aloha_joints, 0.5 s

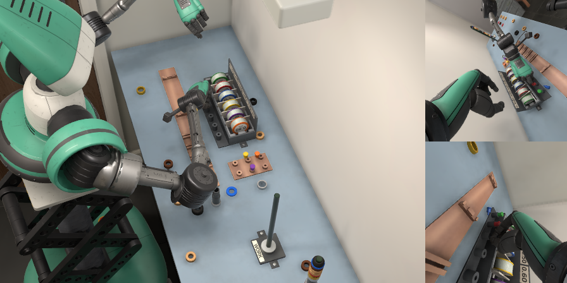R joints 65 24 -84 95 34 -42 -8, 522 80 44, 52 -5 -85, 16 99 4, 0, tips 17 43 122, 16 54 125, 5 50 104, -10 43 56, -22 42 51. L joints 56 33 -15 96 80 -101 -70, 541 183 286, 40 -7 -91, 17 98 0, 16, tips 15 -25 124, 15 -68 126, 6 -44 74, -10 -40 66, -21 -39 60. Torso joints 243. Base. Camera -47 -1054 1540, 27 53 -80, 89 -46 0
[0.979, 0.569, -0.260, 1.675, 1.397, -1.754, -1.227, 0.16, 0.015, -0.025, 0.124, 0.015, -0.068, 0.126, 0.006, -0.044, 0.074, -0.010, -0.040, 0.066, -0.021, -0.039, 0.060, 1.135, 0.424, -1.462, 1.663, 0.587, -0.730, -0.133, 0.00, 0.017, 0.043, 0.122, 0.016, 0.054, 0.125, 0.005, 0.050, 0.104, -0.010, 0.043, 0.056, -0.022, 0.042, 0.051, 0.243, 0.000, 0.000, 0.000]

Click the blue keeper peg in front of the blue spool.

[0.978, 0.569, -0.260, 1.673, 1.396, -1.753, -1.229, 0.16, 0.015, -0.026, 0.124, 0.015, -0.068, 0.126, 0.006, -0.043, 0.074, -0.010, -0.040, 0.065, -0.021, -0.039, 0.060, 1.134, 0.424, -1.461, 1.667, 0.586, -0.731, -0.130, 0.05, 0.016, 0.030, 0.123, 0.015, 0.064, 0.125, 0.006, 0.043, 0.087, -0.010, 0.041, 0.062, -0.021, 0.040, 0.056, 0.243, 0.000, 0.000, 0.000]
